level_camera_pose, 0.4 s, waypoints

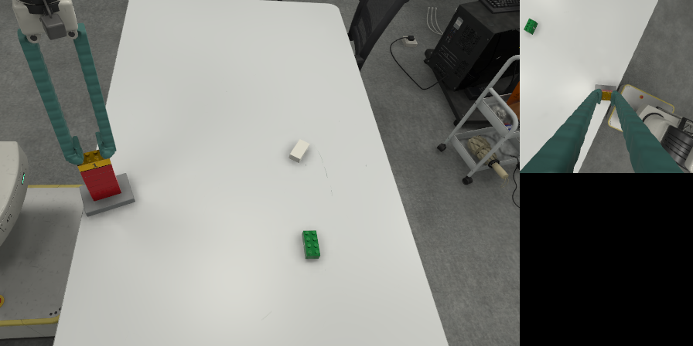R -289 639 489, -1 99 -13, -92 -5 -38, 31. Camera 825, 8 82 57, 100 -10 0
R428660372499599487408495462031

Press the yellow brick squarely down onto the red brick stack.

R428665372492599492408490462033
